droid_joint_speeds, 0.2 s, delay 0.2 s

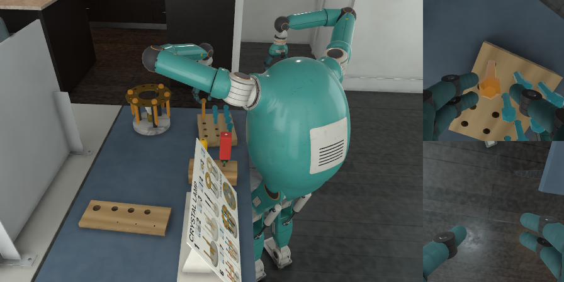R joints 113 80 -82 129 108 -84 2, 361 -199 216, 0 0 -100, 34 94 0, 58, tips 0 -38 145, 12 37 147, -12 36 147. L joints 105 72 -86 124 -83 77 -20, 395 186 144, 1 0 -100, -5 -100 0, 33, tips 0 26 146, 12 -24 147, -12 -24 146. Torso joints 456. Base. Camera -825 841 933, 69 -40 -60, -49 -87 2

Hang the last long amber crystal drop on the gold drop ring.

[0.00, 0.00, 0.00, 0.00, 0.00, 0.00, 0.00, 0.54, 0.000, 0.000, 0.000, 0.000, 0.000, 0.000, 0.000, 0.000, 0.000, 0.00, 0.00, 0.00, 0.00, 0.00, 0.00, 0.00, 0.80, 0.000, -0.030, 0.000, 0.000, 0.022, 0.000, 0.000, 0.035, 0.005, 0.000, 0.000, 0.000, 0.00]
